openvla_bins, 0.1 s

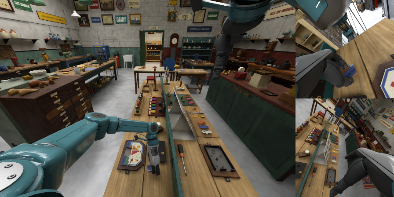R 209 -81 311, 0 88 47, 55 -39 74, 96, tips 15 -12 123, 21 106 124, 4 106 125. L 29 384 580, 0 88 48, -26 -46 85, 33, tips 15 -20 124, 21 -66 126, 4 -69 125. Base. Camera 663, 0 -88 -47

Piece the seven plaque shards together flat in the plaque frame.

128 128 128 128 128 128 255 128 128 128 128 128 128 128 128 128 116 118 133 128 107 117 48 128 128 128 128 128 128 128 128 128 128 128 128
